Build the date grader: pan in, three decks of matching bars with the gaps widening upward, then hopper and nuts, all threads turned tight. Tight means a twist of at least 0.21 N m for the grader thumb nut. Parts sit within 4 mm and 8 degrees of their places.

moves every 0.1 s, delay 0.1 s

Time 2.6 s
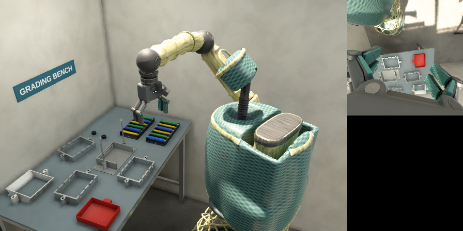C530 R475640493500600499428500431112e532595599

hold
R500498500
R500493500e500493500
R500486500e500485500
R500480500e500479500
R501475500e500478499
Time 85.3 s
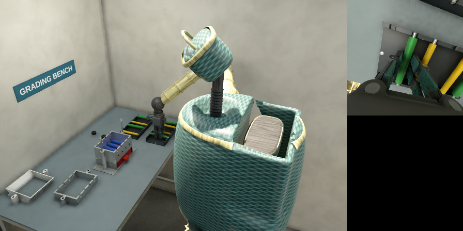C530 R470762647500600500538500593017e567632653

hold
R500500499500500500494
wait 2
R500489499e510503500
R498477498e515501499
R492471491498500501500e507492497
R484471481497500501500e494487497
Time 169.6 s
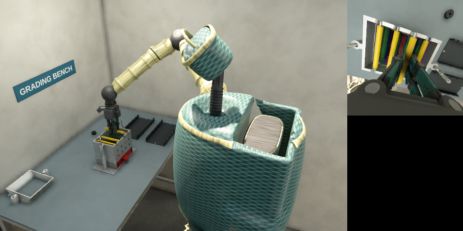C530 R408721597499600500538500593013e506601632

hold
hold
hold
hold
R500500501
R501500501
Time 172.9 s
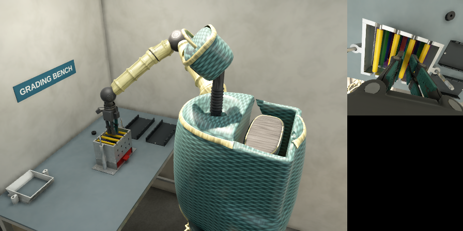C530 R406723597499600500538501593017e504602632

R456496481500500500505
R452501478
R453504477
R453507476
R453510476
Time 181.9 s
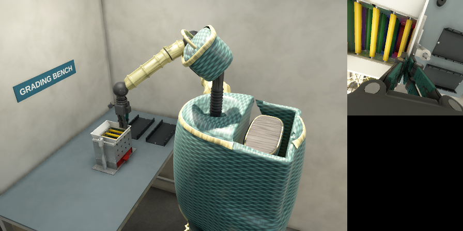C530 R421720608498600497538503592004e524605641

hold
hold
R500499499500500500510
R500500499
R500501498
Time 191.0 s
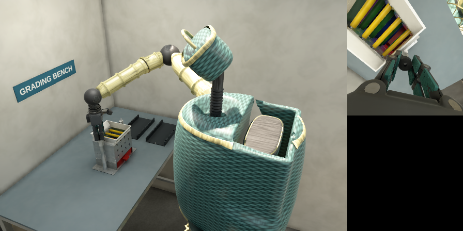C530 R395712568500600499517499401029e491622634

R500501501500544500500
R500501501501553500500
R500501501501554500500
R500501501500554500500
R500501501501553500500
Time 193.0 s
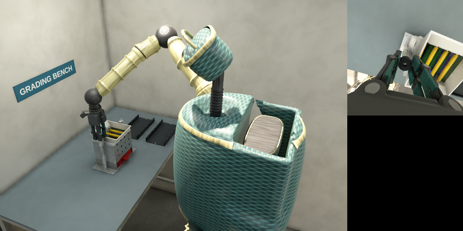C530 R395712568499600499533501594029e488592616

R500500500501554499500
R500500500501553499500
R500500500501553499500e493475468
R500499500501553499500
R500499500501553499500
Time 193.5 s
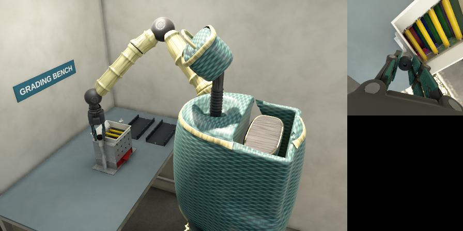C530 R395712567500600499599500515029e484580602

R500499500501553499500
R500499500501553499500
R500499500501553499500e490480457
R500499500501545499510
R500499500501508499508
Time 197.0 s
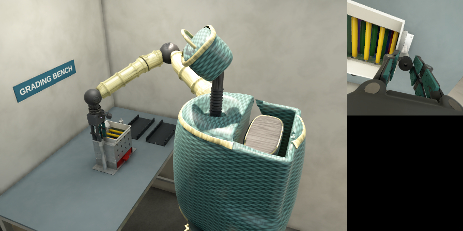C530 R395713568500600499464500407037e491619633

R500500500500522500487
R500500500500543500500
R500499499500552500500
R500499501501553500500
R501499501501552500500
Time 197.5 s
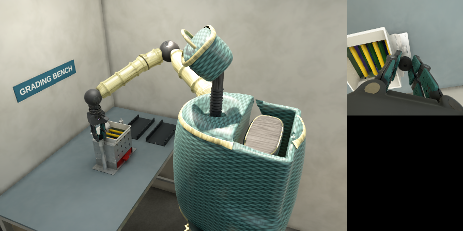C530 R395713568500600499417499444029e491616632

R501499501500552500495
R500499501500553499500
R501499500500553500500
R501499500501552500500
R501499500501552499500
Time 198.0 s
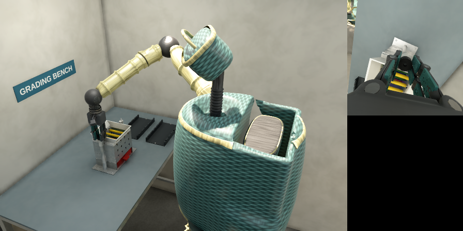C530 R395713568499600499407500536028e490609628

R501499501501553499500
R501499501500554500500
R501499501500555500500
R500499500500555499500
R500499500500555499500
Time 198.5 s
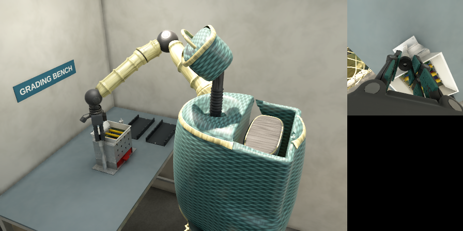C530 R395713568499600499479501598028e489600622

R500499500501556499500
R500499500501555500500
R500499500501555500500e496475476
R500498501500555500500
R500498501501555499500
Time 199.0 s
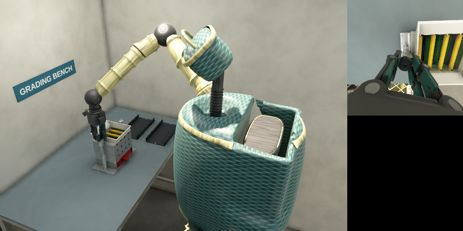C530 R395713567500600499573501569029e487589612

R500498500501555499500e492474468
R500498500501555500500
R500498500501556500500
R500498500501555499500
R500498500501555499500e491477459
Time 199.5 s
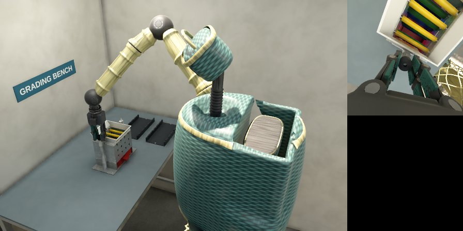C530 R395713567500600499596500474028e483577597

R500498500501555499500
R500498500501531499510
R500498500501487500508
R501498501500455500500
R502501502500445500500
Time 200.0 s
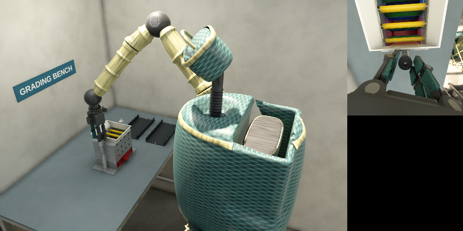C530 R395713567500600500580500441037e480570585

R500501500500444500500
R499500498500444500500e507522533
R500500498500444500500
R501500500500445500500
R501501501500444500500
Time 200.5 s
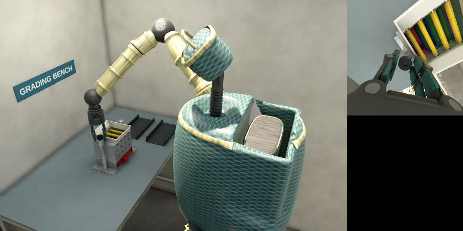C530 R395713567500600500592500539037e485582604

R500501500499444500500
R500500499499445500500
R500500499500445500500
R500500500500444500500
R500500500500444500500
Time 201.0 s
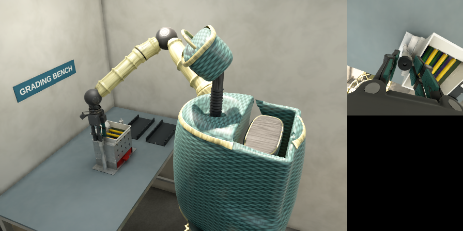C530 R396713568500600500514500599037e488595618

R500500500499445500500
R501501499499446500500e503516512
R500500500500447501500
R500500499500447500500
R500500500500447500500
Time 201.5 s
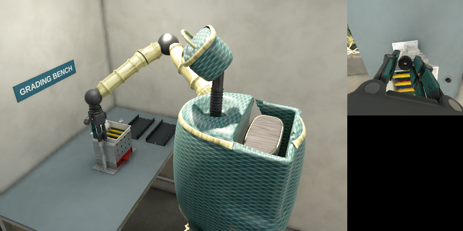C530 R396713568500600500423500564037e490605625

R499501500500447500500
R499500500500447500500
R500500499500447500500
R500499499500447500500
R500500499500447500500
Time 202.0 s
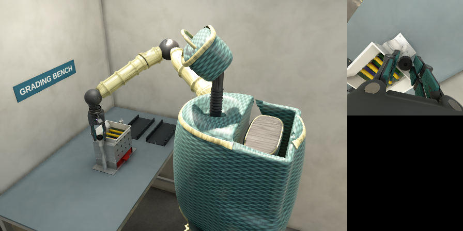C530 R395713568500600500402500481037e491613630

R500500500500447500500
R500500500500447500500
R500500499500452500487
R500500499500486500500
R500500500500527499500
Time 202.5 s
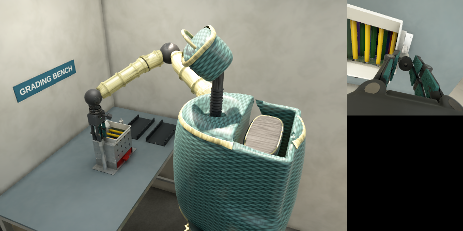C530 R395713568499600499462499408030e491619633

R500501501500549499500
R501501501500554500500
R501500501501555500500
R501500501501555499500
R501500501501554500500
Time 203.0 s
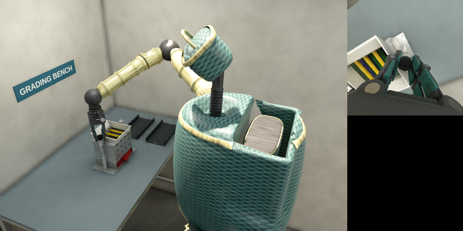C530 R395713568500600499405499470029e491614631

R501500501501554500500
R501500501500555499500
R501500501500555499500
R501500501500555499500
R501500501501555499500
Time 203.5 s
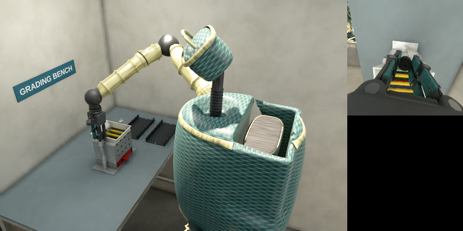C530 R395713568499600499422500562029e490607627

R501500500501555499500
R501500501500556499500
R501500501500557500500
R501500501501557500500
R501500500501557499500
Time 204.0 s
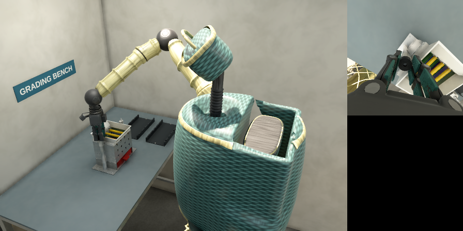C530 R395713568499600499511501599029e489597620

R501500500500557499500
R501500500501557499500
R501500501501557499500
R501500500501557499500
R500500500501557499500
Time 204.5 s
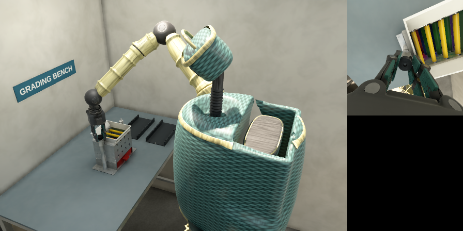C530 R395713567500600499591501541029e486586609

R500499500501557499500
R500499500501557499500
R500499501500557499500e491476460
R500499501500556499500
R500499501501547499500
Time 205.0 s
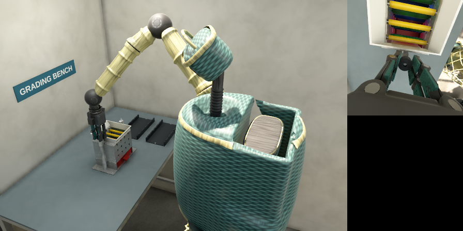C530 R395713567500600498581499441029e481574592

R500499500501526499500
R500499500501508500500
hold
hold
R501499500501477500510
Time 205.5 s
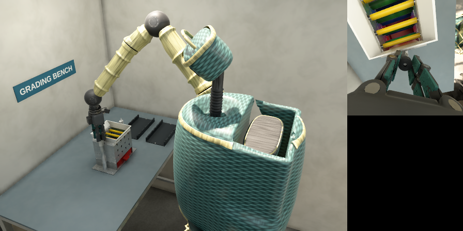C530 R395713567500600499557499418029e479569582

R501499500500454500508
R501499500500444500500
R501501501500444501500
R500501499500444501500
R500500499500444500500
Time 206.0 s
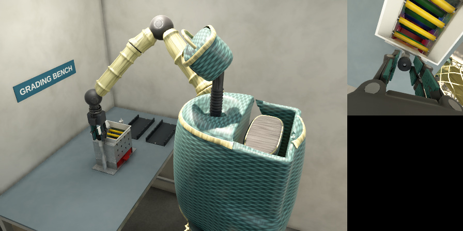C530 R396713568500600500599500488037e483577597

R500500500500444500500
R500501500500445500500
R500501500500445500500
R500500499499444500500
R500500499499444500500e505521520
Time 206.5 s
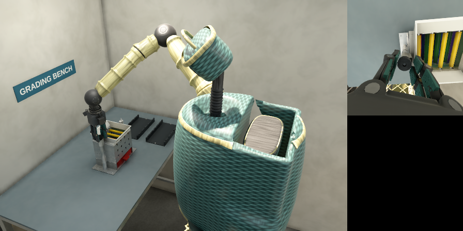C530 R396713568500600500561500579037e487590613

R500500500500445500500
R500500500500445500500
R500500499500444500500
R500500500500445500500
R500500500500446500500
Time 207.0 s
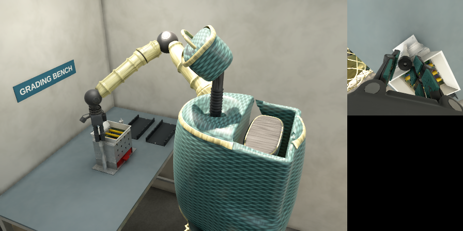C530 R396713568500600500463500593037e489601623

R500500499499447500500
R500500499499447500500
R500501500500447500500
R500500500500447500500
R500500500500447500500
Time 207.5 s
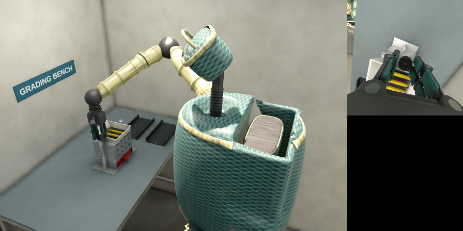C530 R396713568500600500402500520037e490610629

R499500499500447500500
R500500499500447500500
R500500500500447500500
R500500500500447500500
R500500499500447500500
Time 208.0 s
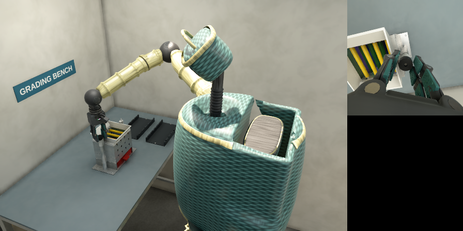C530 R396713568500600500429500430037e491617632

R499500499500467500487
R500500499500507500500
R500500499500540500500
R501499501500552500500
R501499501500554500500
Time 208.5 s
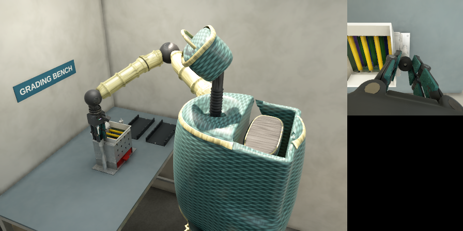C530 R395713568500600499430499429029e491619633

R501499501500554500494
R501499501500554499500
R501499500501553499500
R501499500501553499500
R501499501501554499500
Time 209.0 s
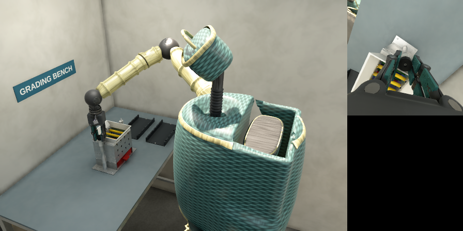C530 R395713568500600499402500519029e490612629

R501499501500554500500
R501499501500554500500
R501499501501553499500
R501499501501553499500
R501499501500554499500
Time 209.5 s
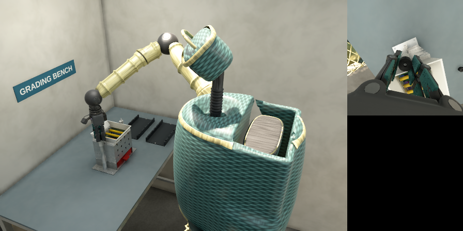C530 R395714568500600499462501592029e489603624

R501499501500555500500
R501499501501555500500
R501498501501556499500
R501498501501556499500
R501498501501556499500
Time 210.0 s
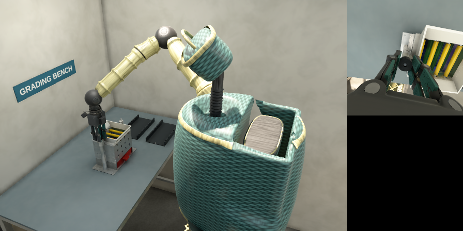C530 R395714567500600499558501581029e487593616

R501498501501557499500
R501498501501556499500
R501498501501556499500
R501498501501556499500
R501498501501556499500
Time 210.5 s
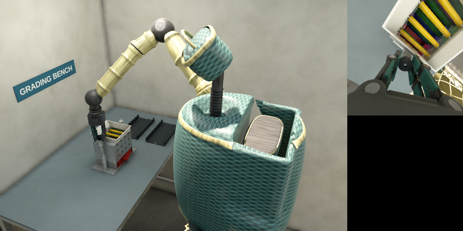C530 R395714567499600499600501492029e484581604

R501498501501556499500e490475459
R501498501500555498510
R501497500501524499508
R501497500501480499500
R501498500500452499500
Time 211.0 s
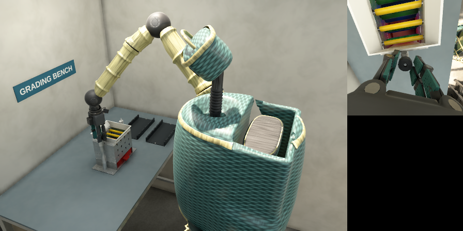C530 R395713567499600500571500430037e480571588

R501501502500445500500
R500501501500444500500
R500500498500444500500
R500499498500445500500e506523527
R500500500500445500500
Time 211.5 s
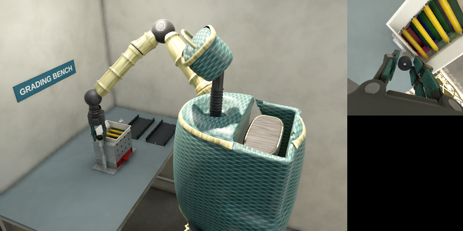C530 R395713567500600500597500524037e485583606

R500501501500444500500
R500501500499444500500
R501500499499444500500
R501500500500444500500
R500500500500445500500
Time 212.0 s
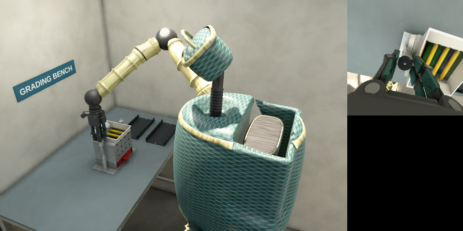C530 R396713568500600499529500596037e488595618

R500500500500447500500
R500501500500447500500
R500500499499447500500
R500500499499447500500
R500500500500447500500
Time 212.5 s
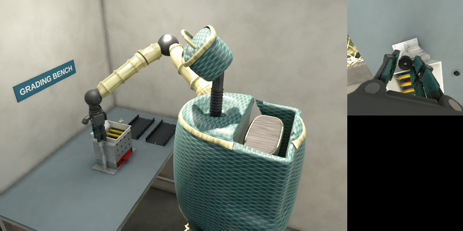C530 R396713568500600499436501577037e490606626

R500500500500446500500
R500500499500447500500
R500500500500447500500
R500500500500447500500
R499500499499447500500
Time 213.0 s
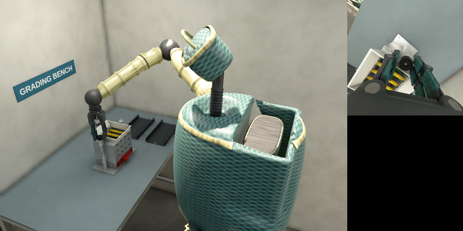C530 R396713568500600500400500499037e491614630

R499500499499447500500
R500500500500447500500
R500500499500447500500
R500500499500450500500
R500500499500469500500
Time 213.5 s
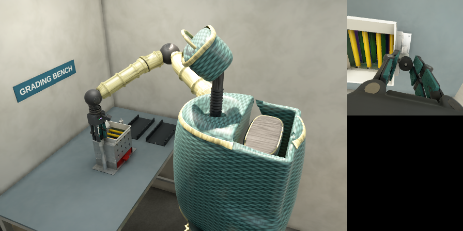C530 R395713568500600499446499416037e491620633

R500500499500489500500
hold
R500500500
R500499500500504500482
R500500500500522500500
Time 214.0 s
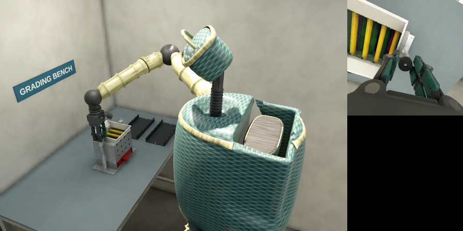C530 R395713568500600499470499404037e491622634

R500500500500541500500
R501500501501551500500
R501500501501553500500
R501500501501553500500
R501500501500554499500
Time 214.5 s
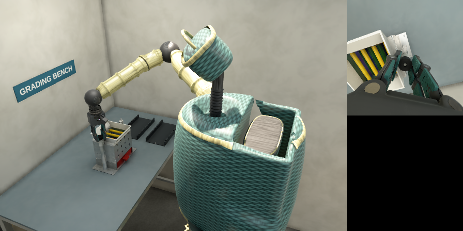C530 R395713568500600499412499453029e491617632

R501500501500554499500
R501500501501553499500
R501500501501553499500
R501500501500554499500
R501500501500554499500
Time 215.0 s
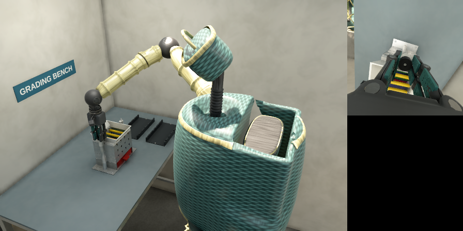C530 R395713568499600499412500547029e490610628

R501500501500553499500
R501500501500554499500
R501500501500555499500
R501500501500556499500
R501500501500556499500
